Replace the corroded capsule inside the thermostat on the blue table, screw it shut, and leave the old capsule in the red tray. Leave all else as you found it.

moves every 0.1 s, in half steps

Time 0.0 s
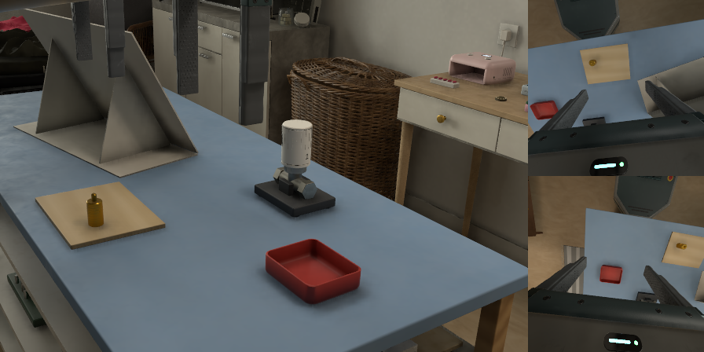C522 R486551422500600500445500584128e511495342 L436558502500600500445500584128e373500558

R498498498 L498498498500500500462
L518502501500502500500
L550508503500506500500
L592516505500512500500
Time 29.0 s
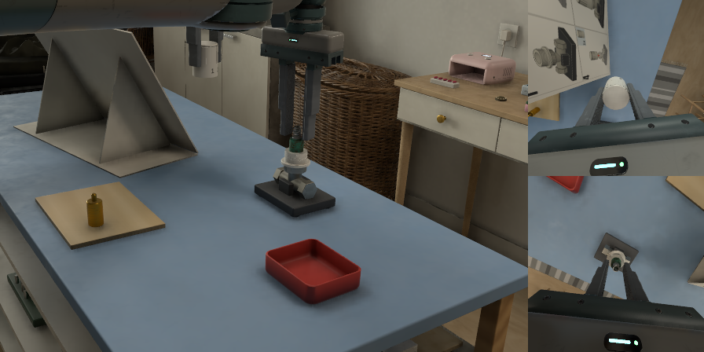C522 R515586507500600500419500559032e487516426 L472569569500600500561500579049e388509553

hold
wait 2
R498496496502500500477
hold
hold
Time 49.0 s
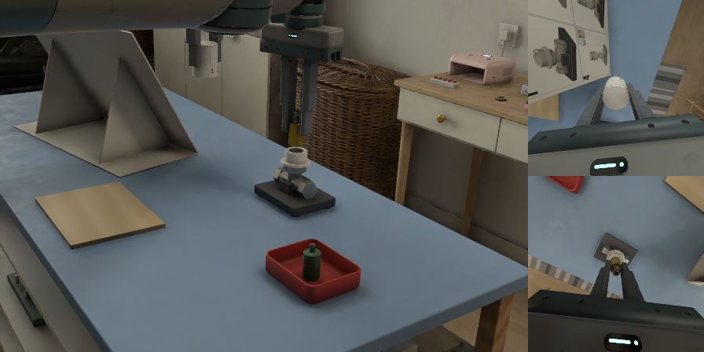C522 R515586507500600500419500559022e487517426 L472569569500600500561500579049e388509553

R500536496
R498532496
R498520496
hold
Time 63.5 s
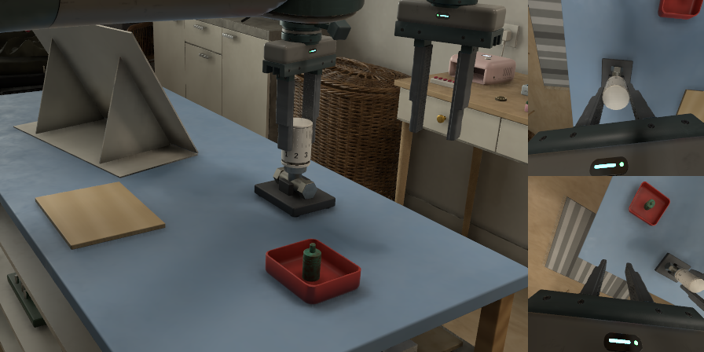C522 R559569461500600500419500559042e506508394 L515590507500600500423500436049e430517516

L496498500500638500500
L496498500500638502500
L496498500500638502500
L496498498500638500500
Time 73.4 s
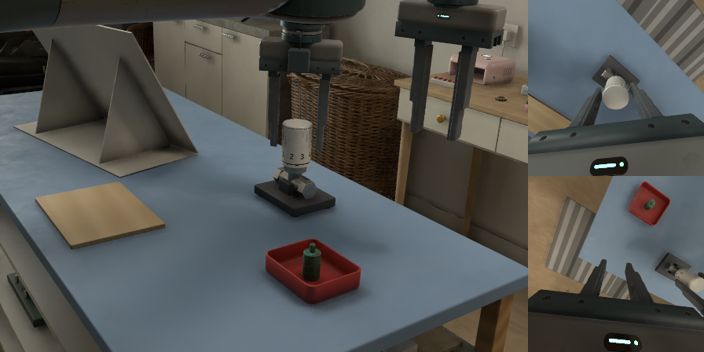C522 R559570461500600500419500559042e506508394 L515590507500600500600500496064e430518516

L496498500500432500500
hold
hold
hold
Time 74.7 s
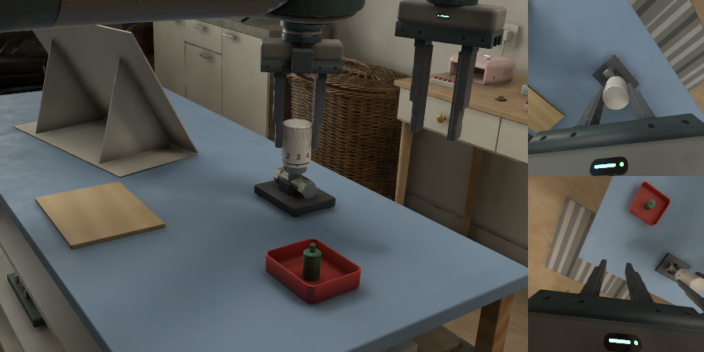C522 R559570461500600500419500559042e506508394 L515591507500600500600500491049e430518516

L496498500500636500500
L498498500500638500500
L498498500500638500500
L498498500500638500500
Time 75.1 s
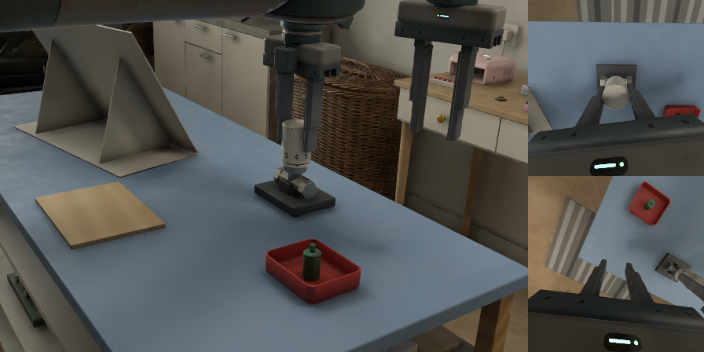C522 R559570461500600500419500559042e506508394 L515591507500600500559500419049e430518516

L498498500500638500500
L496498500500638500500
L496498500500638500500
L496498500500638500500
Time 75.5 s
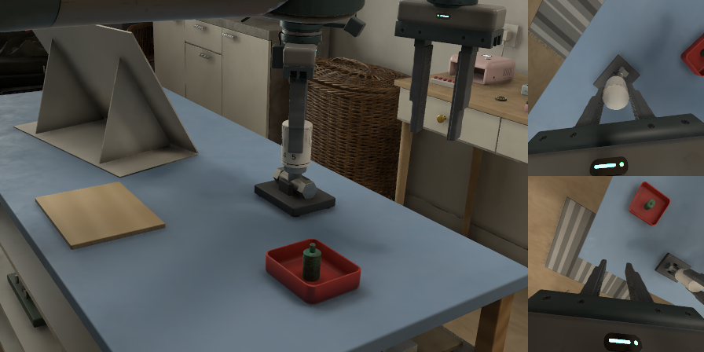C522 R559570461500600500419500559042e506508394 L515591507500600500478500403049e430518516

L496498500500638500500
L496498500500638500500
L496498500500638502500
L496498500500638502500
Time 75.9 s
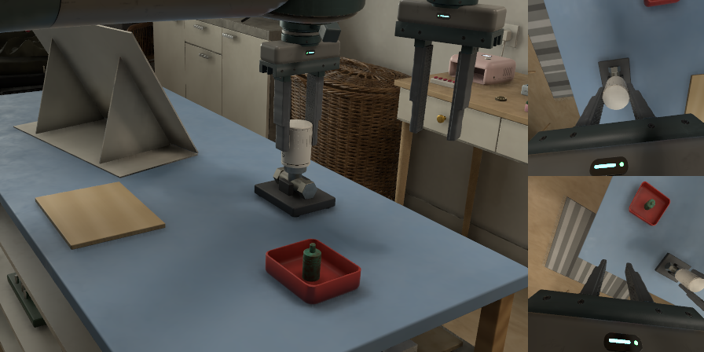C522 R559570461500600500419500559042e506508394 L515591507500600500412500453049e429517516

L496498500500638502500
L496498500500636502500
L496498500500636502500
L496498500500638502500
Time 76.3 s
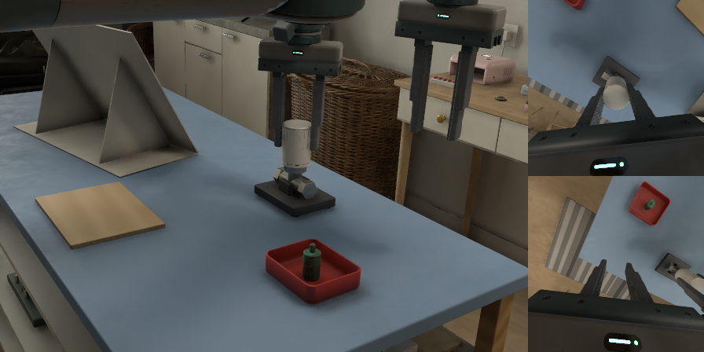C522 R559570461500600500419500559042e506508394 L515591507500600500406500535049e429517516

L496498500500638500500
L496498500500630500500
L496498500500614500500
L496498500500584500500
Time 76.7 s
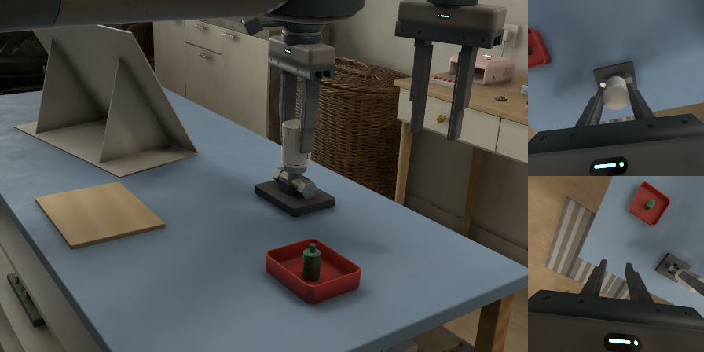C522 R559570461500600500419500559042e506508394 L515591507500600500459500591050e429517516

L496498500500548500500
L496498498500522500500
hold
hold
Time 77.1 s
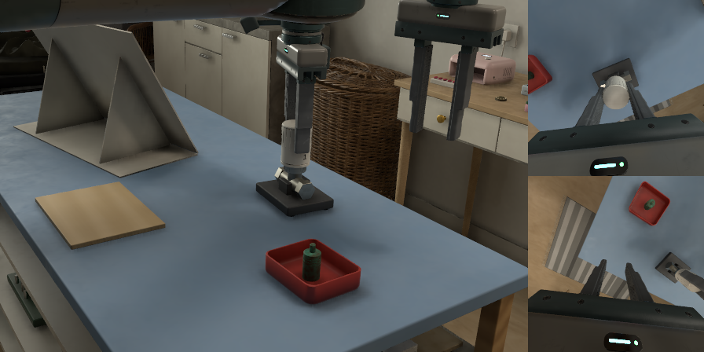C522 R559570461500600500419500559042e506508394 L515591507500600500478500597049e430517516

L496498498500504500531
hold
hold
hold
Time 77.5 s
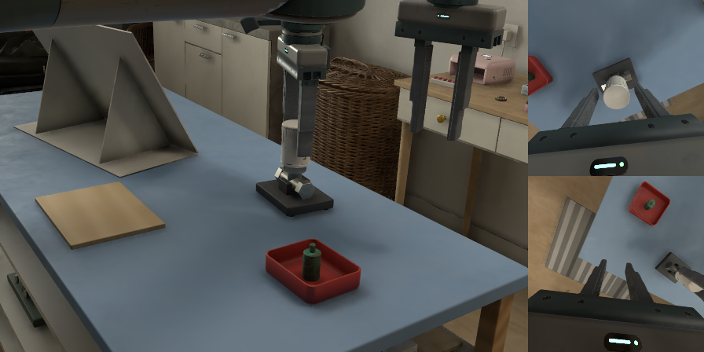C522 R559570461500600500419500559042e506508394 L515591507500600500479500598080e430517516

hold
hold
L496470500
L496440500
L492408506500500500500
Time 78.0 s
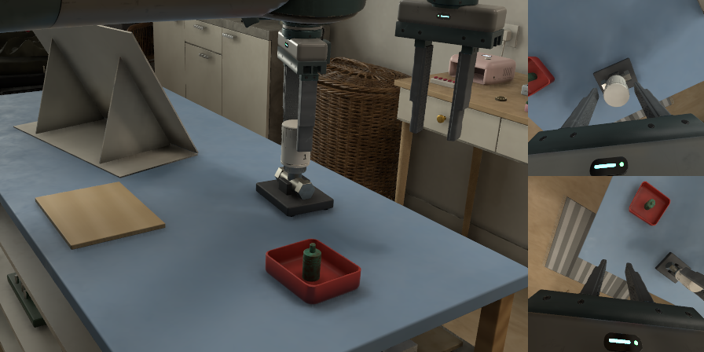C522 R559570461500600500419500559042e506508394 L515587507500600500479500598080e429515516

L485398515500498500520
L470400538500486500500
L455408560500474500500
L444418577500464500500
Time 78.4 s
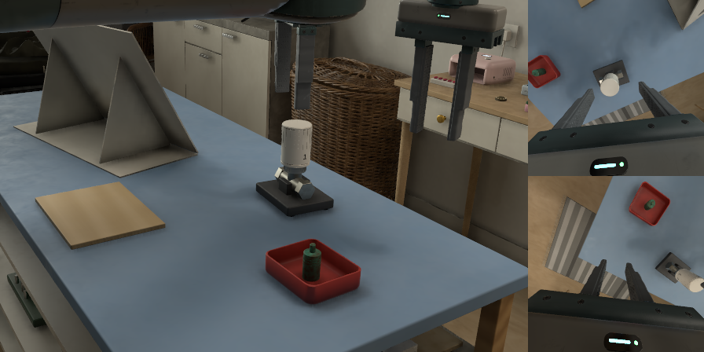C522 R559570461500600500419500559042e506508394 L511570513500600501472500596100e425505522

L442428577500460502500
L453444561498466502500
L468462540500476502500
L483480519500488500500
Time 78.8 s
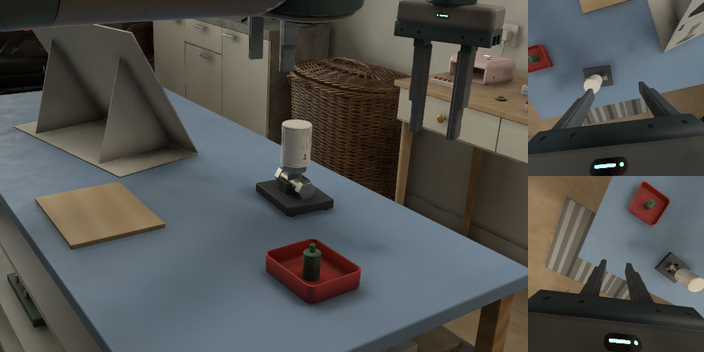C522 R559569461500600500419500559042e506508394 L503559525500600500453500588100e418500530

L492492506
hold
L496498500
hold
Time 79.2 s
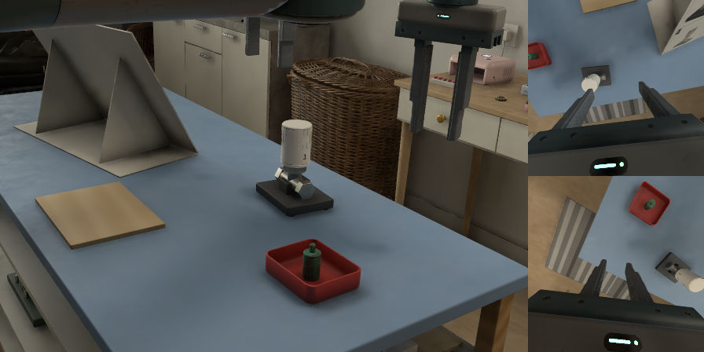C522 R559570461500600500419500559042e506508394 L502558525500600500451500587100e417499531

hold
hold
hold
hold
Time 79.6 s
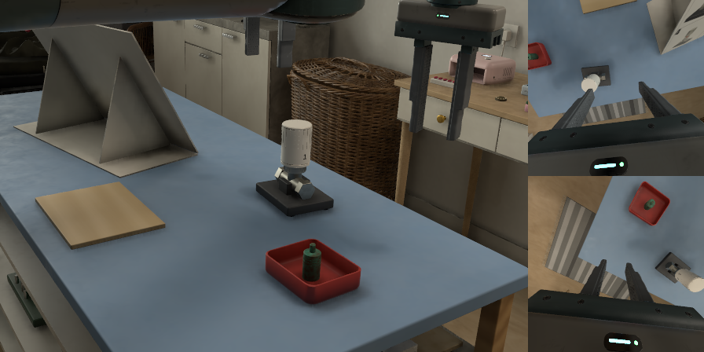C522 R559570461500600500419500559042e506508394 L502558526500600500451500587100e417499531

hold
hold
hold
hold
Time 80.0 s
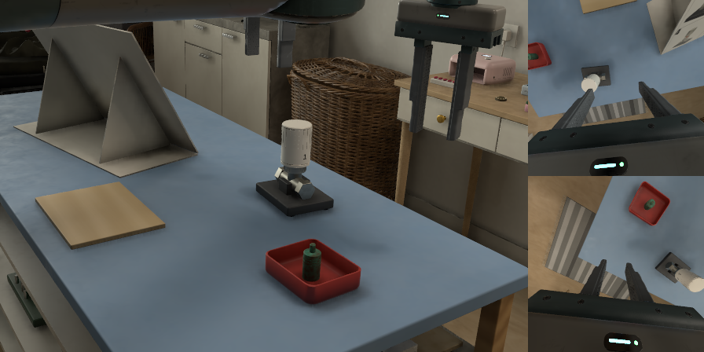C522 R559570461500600500419500559042e506508394 L502558526500600500451500587100e417499531

done
